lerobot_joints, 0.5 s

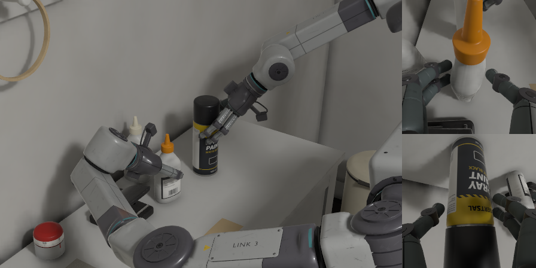R joints -34 134 26 102 -66 17 94, 678 -213 122, 58 34 -74, -51 86 0, 71, tips 0 -45 146, 12 43 147, -12 43 147. L joints 80 21 -72 57 -63 65 -164, 687 -47 83, -5 -79 -61, -100 7 0, 49, tips 0 34 145, 12 -32 146, -12 -32 146. Torso joints 177. Camera -79 1029 919, 46 -74 -49, -84 -54 2
{"right_j1.pos": -33.8, "right_j2.pos": 134.1, "right_j3.pos": 26.3, "right_j4.pos": 101.7, "right_j5.pos": -66.3, "right_j6.pos": 16.6, "right_j7.pos": 93.6, "right_grip.pos": 56, "right_thumb_x.pos": 0.0, "right_thumb_y.pos": -45.4, "right_thumb_z.pos": 145.7, "right_index_x.pos": 11.5, "right_index_y.pos": 42.7, "right_index_z.pos": 146.8, "right_middle_x.pos": -11.5, "right_middle_y.pos": 42.7, "right_middle_z.pos": 146.8, "left_j1.pos": 80.1, "left_j2.pos": 21.3, "left_j3.pos": -72.1, "left_j4.pos": 57.0, "left_j5.pos": -62.9, "left_j6.pos": 64.6, "left_j7.pos": -164.2, "left_grip.pos": 39, "left_thumb_x.pos": 0.0, "left_thumb_y.pos": 33.5, "left_thumb_z.pos": 145.2, "left_index_x.pos": 11.5, "left_index_y.pos": -32.3, "left_index_z.pos": 146.4, "left_middle_x.pos": -11.5, "left_middle_y.pos": -32.3, "left_middle_z.pos": 146.4, "t1.pos": 176.6}

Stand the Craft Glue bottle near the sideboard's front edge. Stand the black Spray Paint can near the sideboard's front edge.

{"right_j1.pos": -33.7, "right_j2.pos": 134.1, "right_j3.pos": 26.3, "right_j4.pos": 101.7, "right_j5.pos": -66.3, "right_j6.pos": 16.6, "right_j7.pos": 93.6, "right_grip.pos": 48, "right_thumb_x.pos": 0.0, "right_thumb_y.pos": -40.3, "right_thumb_z.pos": 145.7, "right_index_x.pos": 11.5, "right_index_y.pos": 38.8, "right_index_z.pos": 145.9, "right_middle_x.pos": -11.5, "right_middle_y.pos": 39.2, "right_middle_z.pos": 146.8, "left_j1.pos": 80.5, "left_j2.pos": 21.1, "left_j3.pos": -72.3, "left_j4.pos": 56.6, "left_j5.pos": -62.9, "left_j6.pos": 65.0, "left_j7.pos": -163.8, "left_grip.pos": 31, "left_thumb_x.pos": 0.0, "left_thumb_y.pos": 30.5, "left_thumb_z.pos": 145.3, "left_index_x.pos": 11.5, "left_index_y.pos": -22.6, "left_index_z.pos": 146.4, "left_middle_x.pos": -11.5, "left_middle_y.pos": -30.1, "left_middle_z.pos": 146.5, "t1.pos": 176.6}
